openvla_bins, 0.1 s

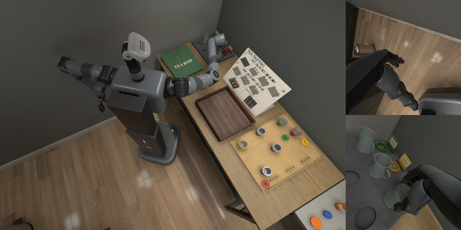R 410 -569 1413, 5 43 90, 56 -76 33, 48, tips 17 13 124, 26 78 125, 6 78 125, -14 42 57. L -607 -77 1510, 48 59 65, 87 -40 -29, 96, tips 17 13 122, 29 -106 123, 6 -107 125, -18 -107 121. Base. Camera 2000, -4 -41 -91

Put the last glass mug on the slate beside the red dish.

128 128 128 128 128 128 90 128 128 128 128 128 128 128 128 128 128 128 128 128 128 128 128 128 128 255 128 128 128 128 128 128 128 128 128 128 128 128 128 128 128
